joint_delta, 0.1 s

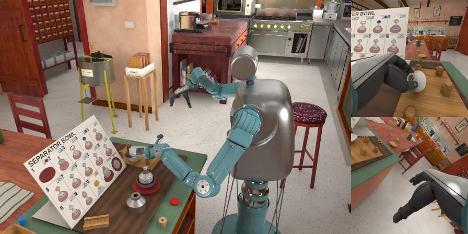R joints 63 43 -34 128 47 -109 52, 486 -220 1011, 0 0 -100, 100 0 0, 96, tips 15 -12 123, 21 106 124, 4 106 125. L joints 32 26 -27 100 11 -46 73, 634 162 871, 45 -56 -69, -88 -43 -22, 23, tips 15 -27 124, 22 -64 125, 4 -65 125. Torso joints 261. Base. Camera 54 1303 1697, 26 -86 -44, -96 -29 -1

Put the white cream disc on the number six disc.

L509509503522510471496485t501491498i499505499m500504499 B500500500
